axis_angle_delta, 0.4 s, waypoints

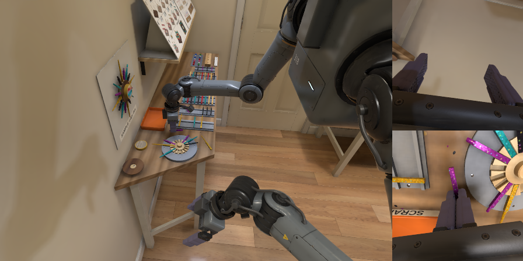R 478 -319 42, 0 0 -100, -22 97 0, 6. L 330 210 156, 56 0 -83, 0 100 0, 94. Base. Camera 305 520 794, 5 -74 -67, -100 -9 3

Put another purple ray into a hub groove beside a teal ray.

right position: -0.5 9.2 1.1; rotation: -0.01 0.01 1.00 29.1; gripper: 0.0
left position: 0.0 0.0 0.0
base: 0.0 0.0 0.0
